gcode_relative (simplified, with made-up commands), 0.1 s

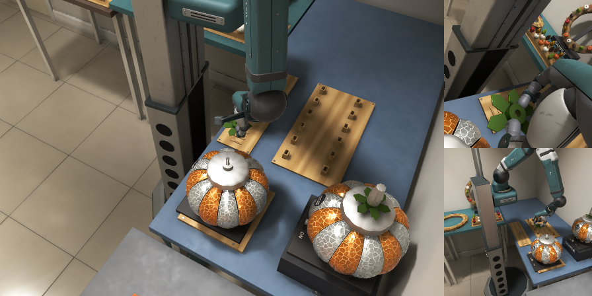R 214 -264 241, -9 -2 -100, -46 89 2, 9, tips 18 30 106, 18 63 108, 7 45 63. Base. Camera 419 -863 978, -23 56 -79, 92 38 0

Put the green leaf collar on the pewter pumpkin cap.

G91 G1 X2.1 Y-21.7 Z2.7 A0.2 B-0.1 C-1.5 S0.0
